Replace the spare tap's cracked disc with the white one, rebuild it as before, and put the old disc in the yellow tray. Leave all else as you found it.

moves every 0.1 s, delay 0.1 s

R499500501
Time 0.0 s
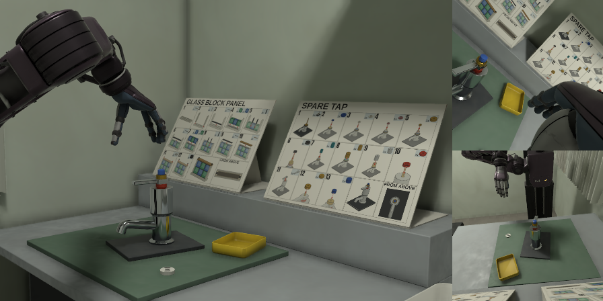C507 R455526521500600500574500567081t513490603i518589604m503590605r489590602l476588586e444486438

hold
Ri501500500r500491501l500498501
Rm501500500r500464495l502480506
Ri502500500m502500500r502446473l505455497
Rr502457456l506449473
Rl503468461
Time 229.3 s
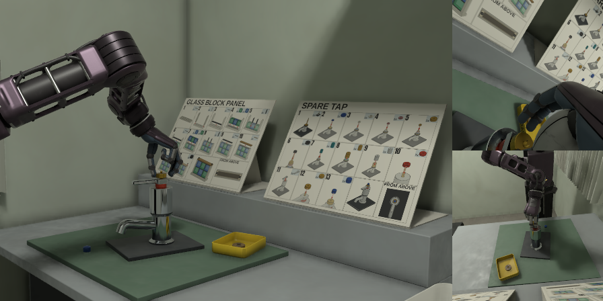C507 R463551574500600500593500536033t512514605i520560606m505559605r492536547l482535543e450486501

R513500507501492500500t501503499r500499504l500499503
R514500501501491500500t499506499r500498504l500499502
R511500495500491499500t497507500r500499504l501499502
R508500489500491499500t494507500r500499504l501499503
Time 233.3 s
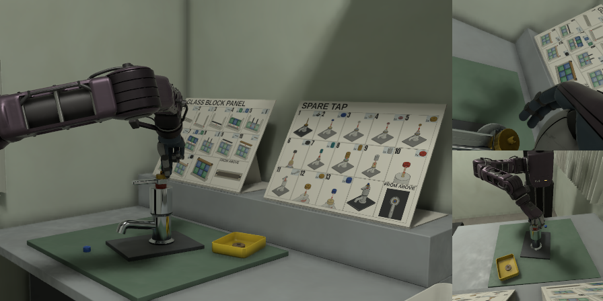C507 R464551575500600501497499600036t507515604i520563606m505563605r492533555l482532550e459502486

Rt505498500
R495500498t503503500
R490500496499501500500t502505500e499493497
R486499498t502505500
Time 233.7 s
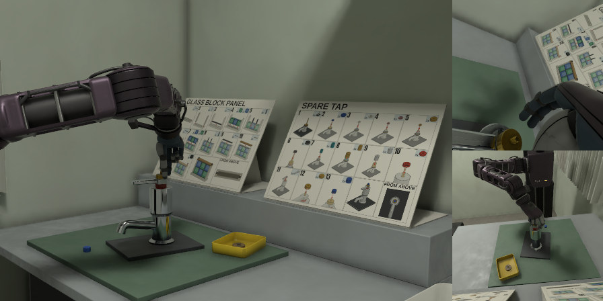C507 R463552574500600500497500600039t510512604i520563606m505563605r492533555l482532550e459502485

R485499503t503505500
R488500509t504506500
R492499513
R498499515t502508500
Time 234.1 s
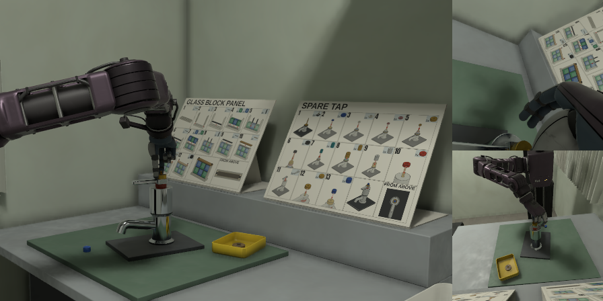C507 R458552575500600500498500600038t514512605i520563606m505563605r492533555l482532550e459499486

R505500514t500508499
R511500509t498506499
R514500503t496504499
R514500496t494501500
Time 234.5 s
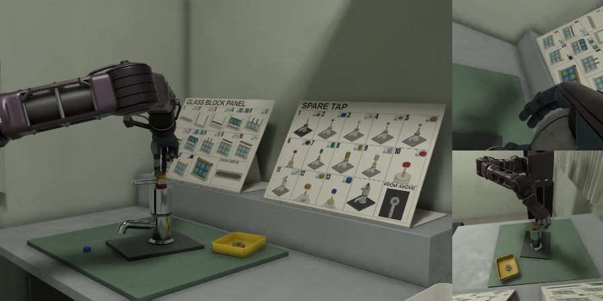C507 R460551580500600500498500600029t517521604i520563606m505563605r492533555l482532550e458500491

R511500491t495498500
R504500487t495494501
R498500485t495490501
R492500486t497486502
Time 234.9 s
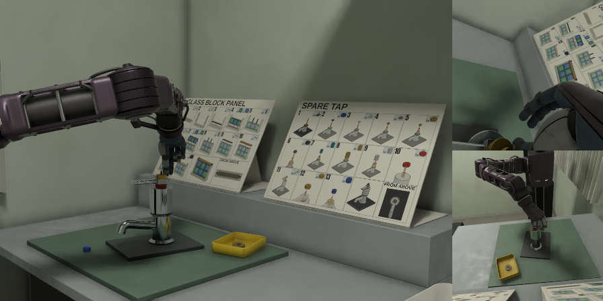C507 R464551577500600500498500600021t512529602i520563606m505563605r492533555l482532550e459502489

R488500488t499481503e500494491
R485501494t503478504
R484502499t508476504
R485503505t512478503
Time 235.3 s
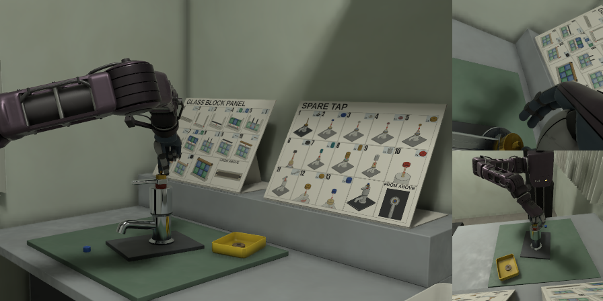C507 R461551574501600500498500600029t500522602i520563606m505563605r492533555l482532550e459499485

R489504510t517483502
R496504513t516490501
R501504513t515498501
R502501510t507505500
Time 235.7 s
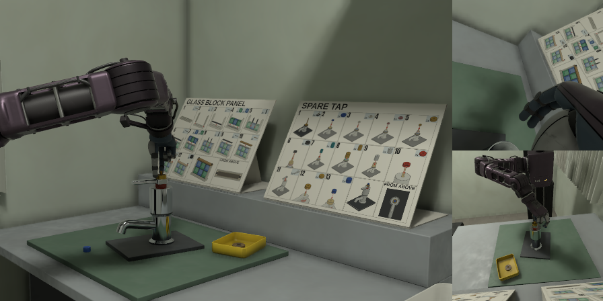C507 R458551578500600499498501600049t517502605i520563606m505563605r492533555l482532550e458499489

Rt502508500
Rt498510500
Rt496510500
Rt494510500
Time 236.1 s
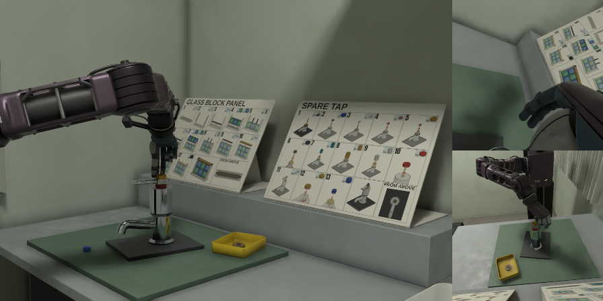C507 R459551580500600500498500600042t522509605i520563606m505563605r492533555l482532550e458500491

R500500501t493508500
R503500501t494506500
R505500501t493504500
R506499501t492502500
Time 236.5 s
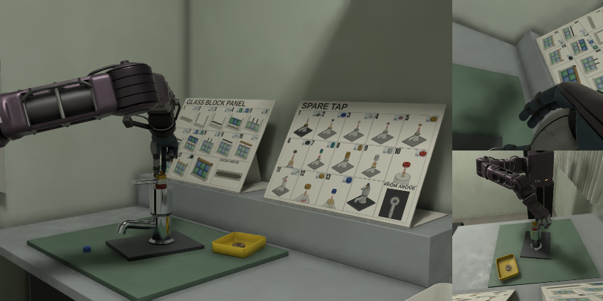C507 R459551580500600500498500600033t520517605i520563606m505563605r492533555l482532550e458500491

R507500501t489502499
R499501501t488500499
R494501500t492497499
Rt496496500
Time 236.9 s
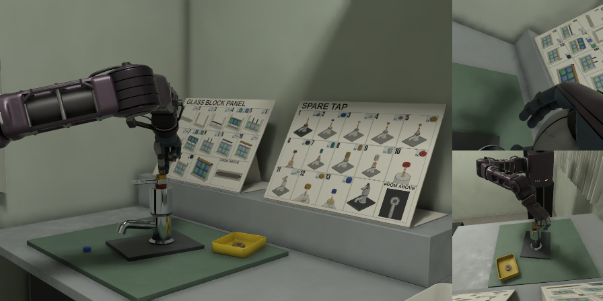C507 R461552581500600500498500600029t509522604i520563606m505563605r492533555l482532550e458501492

Rt499494501
Rt501494501
Rt502493501
R498499500t503492501
R493499501t504491501
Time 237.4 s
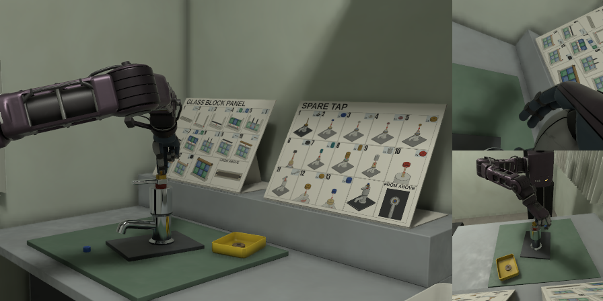C507 R460551581500600500498500600030t508521604i520563606m505563605r492533555l482532550e458501492

R488499500t504491501
R486499492t504492501
R490499484t503494501
R497499479t501500500
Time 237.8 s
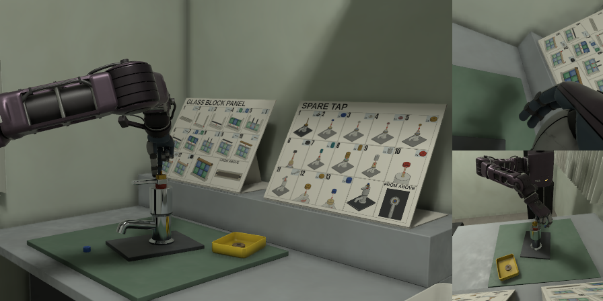C507 R456551579500600500498500600038t513512605i520563606m505563605r492533555l482532550e458500491

R504500480t500504500
R512499485500499500500
R515498490t499503500
R510499495
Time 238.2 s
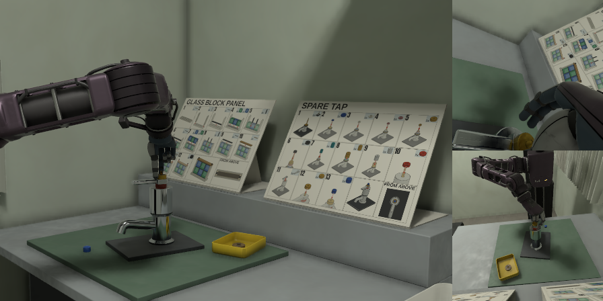C507 R459551572500600500497500600036t513515605i520563606m505563605r492533555l482532550e459500483

R503501499t500506500i500494500m500495500
hold
R498501501t500506500i500494500m500495500
Rt500506500i500494500m500495500
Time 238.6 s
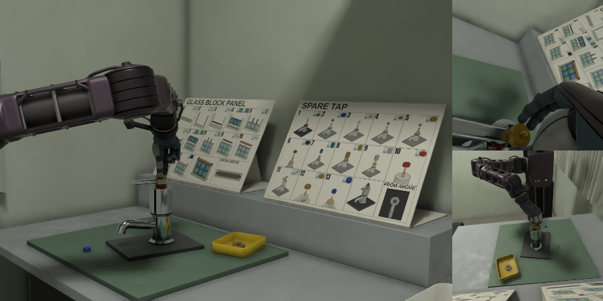C507 R461551571500600500497500600026t513520605i520558606m505558605r492533555l482532550e460501482

Rt500505500i500494500m500495500
Rt500500499i500499500m500495500
Rt500507498i499495499m500497499
Rt501518495i498490497m500493497r500501498l500501499
Rt502525491i498487495m499490495r500500497l501500498
Rt502520493i498489496m499492496l501500498
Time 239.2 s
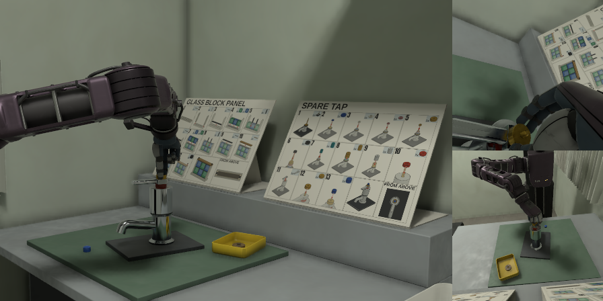C507 R461552571500600500497500600020t512523605i520555606m505555605r492534555l482533549e460501482

R499499500500501500500r500500498l501500498
Rr500500498l500500498
Rt503518494r500500498l500500498
hold
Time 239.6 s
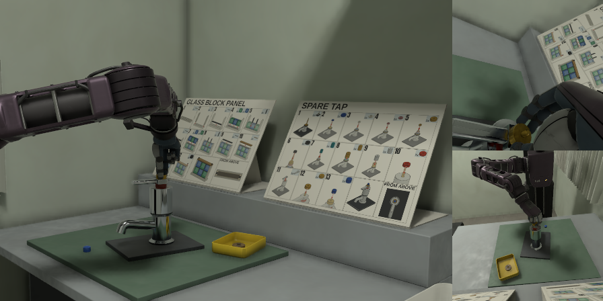C507 R461552571500600500498500600018t512524604i520554605m504554605r492534551l483533546e460501482

R499499500500502500500r500500498l500501498
R499498500500512500500e497488499
R499498500500522499500t503521492i498488496m500491496r500501498
R499498500500527499500t504524491i498487495m500489495l500501499
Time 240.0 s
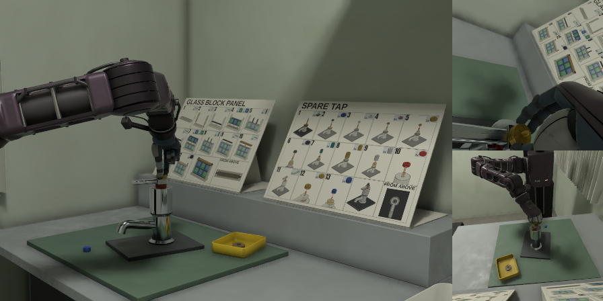C507 R461552571500600500509500600019t511524604i521554605m505555605r492533549l482534544e459500482

R499498500500528500500t506526490i497485495m500487495l500501499
R499498500500528500500i497486495r499501499
R499498500500528500500t508522492i497488496m500490496l500501499
R499499500500529500500t510524491i497487496m500488495
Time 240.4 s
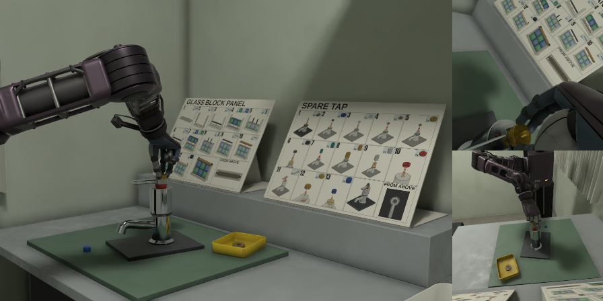C507 R461552571500600500546500589017t508525604i521554605m505554605r492535548l482535543e457493484

R499498500500527500500t510526490i497486495r500501499e494489515
R498498500500520500500t511526490
R498499500500514500500
R498499500500511500500
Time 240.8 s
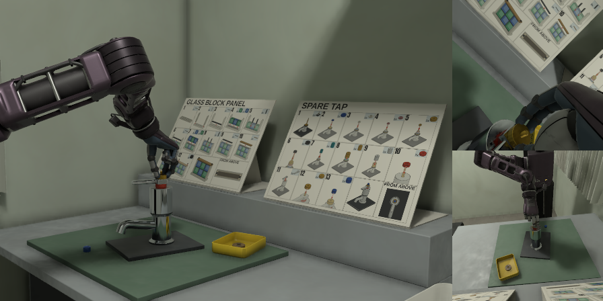C507 R461552571500600500572500569017t508525604i521553605m506554605r492536547l482535543e455490489

R498499500500509500500t513526489m499488494
R498499500500509500500
R498498500500510500500
R499498500500510500500
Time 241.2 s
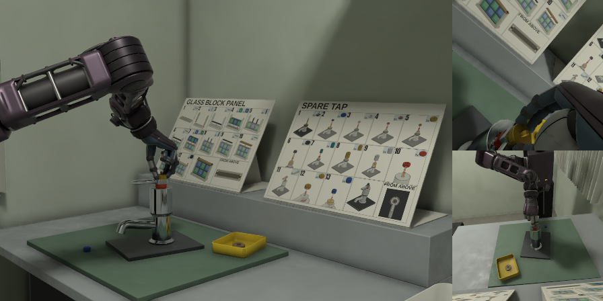C507 R461552571500600500581500559018t511525604i521553605m506555605r492536547l482535543e454489492

R499499500500509500500
R499499500500509499500
R499499500500499500500t511526489i496485494m499486494
hold
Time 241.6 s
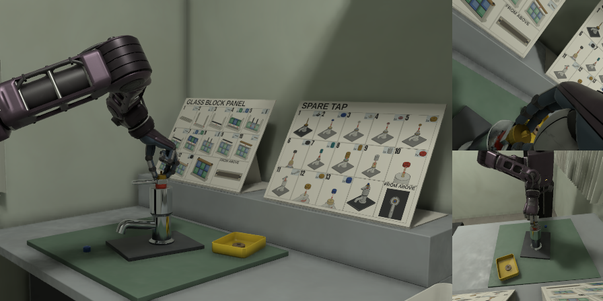C507 R461552571500600500587500549018t511525604i521553605m506555605r492536547l482535543e453488495

hold
hold
hold
Rt509523491i497488495m499489495
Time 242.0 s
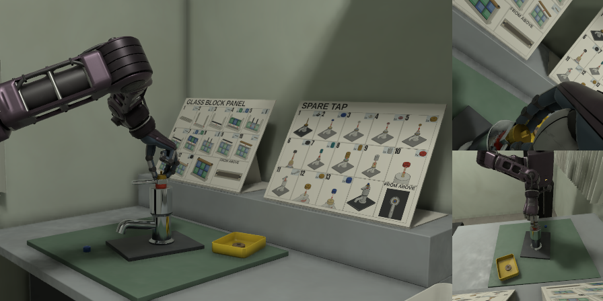C507 R461552571500600500585500553018t512524604i521553605m506555605r492536547l482535543e454489494

R498498500500501499500t504510497i499495498m499495498
Rt500499500i500501500m500501500
Rt500497500i500503500m501503500
Rt500496500i500504500m501504500
